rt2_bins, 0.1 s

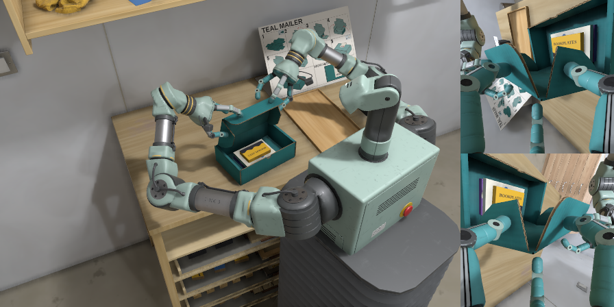R 501 -75 203, -16 78 -60, 33 62 71, 78, tips 0 -48 147, 40 23 146, -40 24 147. L 507 90 203, -21 -77 -60, -30 64 -71, 78, tips 0 48 147, 40 -24 147, -41 -24 147. Base. Camera -399 680 1061, 61 -40 -68, -58 -81 -5

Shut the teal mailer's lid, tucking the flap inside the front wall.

0 124 130 125 118 123 132 116 128 128 128 128 128 128 128 128 128 124 126 125 138 122 124 115 128 127 128 128 128 128 128 128 128 128 128 128
